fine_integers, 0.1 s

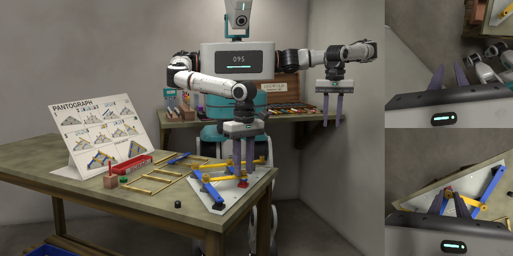R 567 -33 61, 1 0 -100, 47 -88 0, 34. L 351 328 168, 0 0 -100, -32 -95 0, 31. Base. Camera 1601 -176 435, -98 -2 -22, -1 100 -2
56725,-3255,6069,30465,7606,90,3409,35122,32815,16790,30984,-5071,5,3117,0,0,0

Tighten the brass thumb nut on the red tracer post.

56658,-3234,6065,27790,14656,84,3409,35113,32830,16752,30983,-5071,3,3117,0,0,1
